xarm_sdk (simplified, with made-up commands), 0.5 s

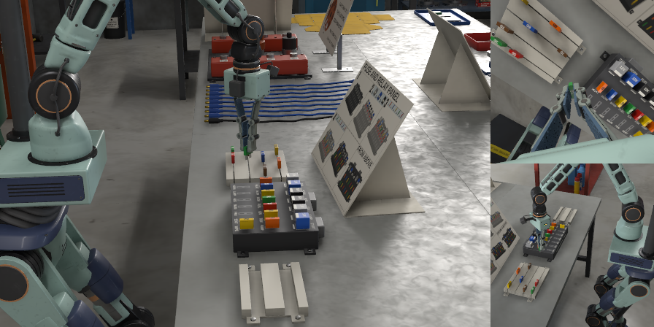R 443 172 930, 0 0 -100, 79 -61 0, 8. Base. Camera 387 -1618 1558, 2 93 -36, 100 -4 -3
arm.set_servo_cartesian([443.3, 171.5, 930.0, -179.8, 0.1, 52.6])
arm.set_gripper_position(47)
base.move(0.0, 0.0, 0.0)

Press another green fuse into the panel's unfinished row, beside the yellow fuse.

arm.set_servo_cartesian([440.7, 47.3, 927.6, -179.8, 0.3, 30.4])
arm.set_gripper_position(0)
